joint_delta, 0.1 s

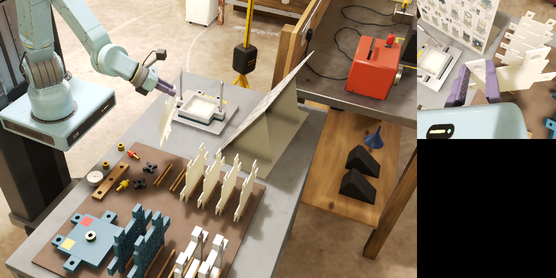R joints 33 12 21 125 93 34 30, 564 -21 285, 77 36 -53, 52 -83 18, 27. Torso joints 541. Base. Camera 1027 -869 962, -28 69 -66, 91 40 4

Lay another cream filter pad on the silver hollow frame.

R483489508478292488666475 B500500500
